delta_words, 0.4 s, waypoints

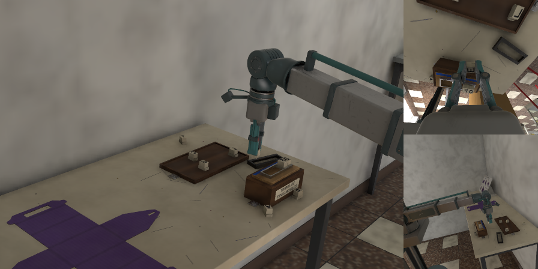R 183 564 1303, -1 100 0, 40 0 91, 18. Base. Camera 659, 3 38 92, 100 -8 0

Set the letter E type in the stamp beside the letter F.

R right 34 up 34 near 43 ccw 50 tipright 1 close 6 B500500500
